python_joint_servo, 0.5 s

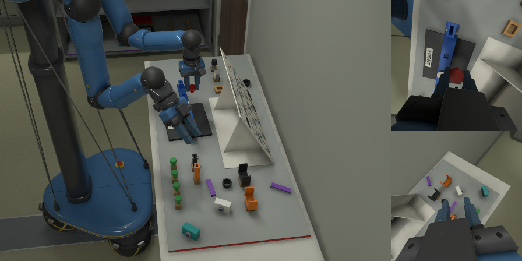R joints 43 -4 138 0 -91 0, 393 -502 299, 50 -47 -73, -68 -73 0, 33. L joints -40 20 92 -1 -112 138, 446 -86 166, 1 0 -100, 99 14 1, 30. Torso joints 751. Base. Camera 257 -1551 1348, 10 71 -70, 99 -13 0
right.servo_j([0.754, -0.068, 2.405, 0.003, -1.585, 0.001])
right.gripper.move(0.033)
left.servo_j([-0.704, 0.350, 1.606, -0.011, -1.946, 2.415])
left.gripper.move(0.030)
torso.move(0.751)
base.move(0.000, 0.000, 0.000)

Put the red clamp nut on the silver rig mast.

right.servo_j([0.754, -0.067, 2.404, 0.003, -1.585, 0.001])
left.servo_j([-0.812, 0.365, 1.559, -0.009, -1.916, 2.702])
left.gripper.move(0.019)
